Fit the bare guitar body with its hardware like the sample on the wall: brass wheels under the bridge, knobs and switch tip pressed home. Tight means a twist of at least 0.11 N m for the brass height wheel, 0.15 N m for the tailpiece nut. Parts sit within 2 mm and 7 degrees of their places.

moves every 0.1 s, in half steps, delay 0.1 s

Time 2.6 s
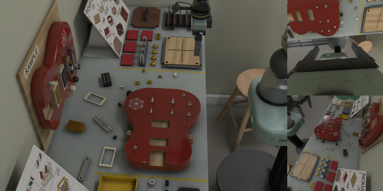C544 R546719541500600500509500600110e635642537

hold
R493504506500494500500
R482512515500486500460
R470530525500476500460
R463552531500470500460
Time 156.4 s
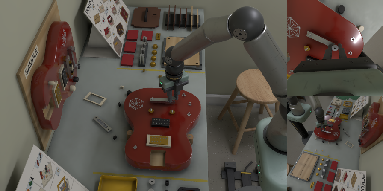C544 R525782531500600500596500528020e572660486

R498498499500600500500
R498498499500602500500
R498498499500602500500
R498498499500600500500
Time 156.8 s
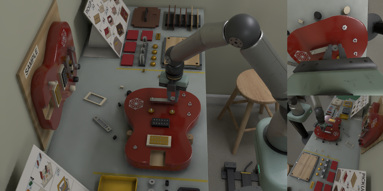C544 R525782531500600500588500452020e568663480

R498498499500600500500
R498498499500602500500
R498498499500602500500
R498498499500602500500
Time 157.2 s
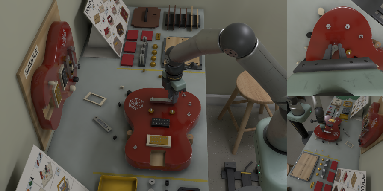C544 R525782531500600500530500405020e563666473

R498498499500604500500
R500498500501598498500
R501498498501560498500
R501498498500520500500
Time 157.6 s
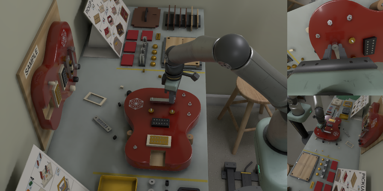C544 R525782532500600500460500408022e559670467

hold
hold
R501500498498500499510
R501500498498500499507
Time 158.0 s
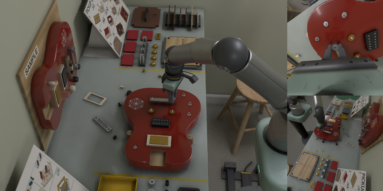C544 R525782532500600500456500410021e559671467

R501500498500498500500
hold
hold
hold
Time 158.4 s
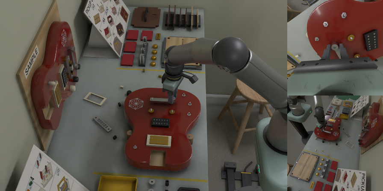C544 R525782531500600500456500410028e559670466

R502472501500498500500e510492491
R503444503500494500500
R511428510500478500500
R520428522500460500508
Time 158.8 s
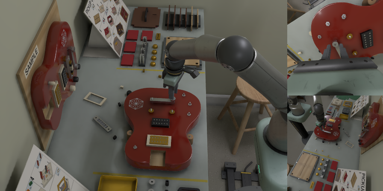C544 R526772532500600500464500407028e565666465

R532444535500436500500
R539468544498418499500
R542492547498412499500
R540508547500410500500
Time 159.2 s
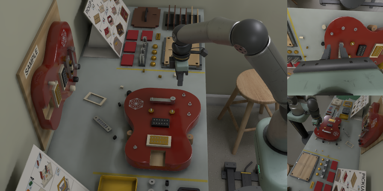C544 R534764542500600499520499402028e574658475

R543524546500408500500
R541536545500412500500
R531554537500430500500
R523568525500452500500
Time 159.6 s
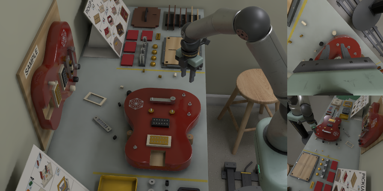C544 R543772551500600500575500433036e575658487

R512576513500474500500
R503576503
R501566498
R501550498
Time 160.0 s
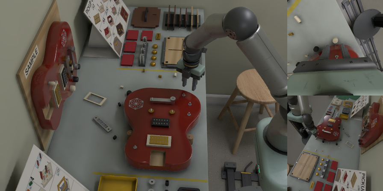C544 R544788553500600499582499442036e568665495

R500526500
hold
R500500500
hold
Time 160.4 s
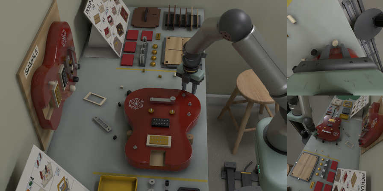C544 R544792553500600500582500442036e567666496

R500504500
R500520500
R500536500
R500536500
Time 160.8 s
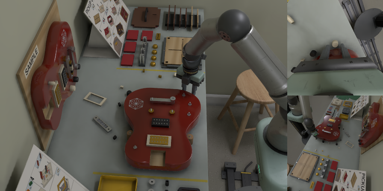C544 R544796553500600500582500442036e565668498

R500528500
R500516500
hold
hold
